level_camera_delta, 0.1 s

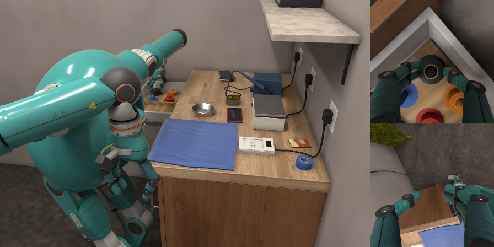R -117 439 519, 0 100 -1, -90 0 43, 50, tips 0 -34 145, 12 33 146, -12 33 146. L -181 713 1775, -18 95 25, 82 0 58, 43, tips 0 29 145, 12 -30 146, -12 -33 146. Base. Camera 757, -1 47 88, 100 1 0

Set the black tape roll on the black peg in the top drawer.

R500500500500500500501t500500500i500500500m500500500 L500511501500500500485t500494499i500507499m500503500
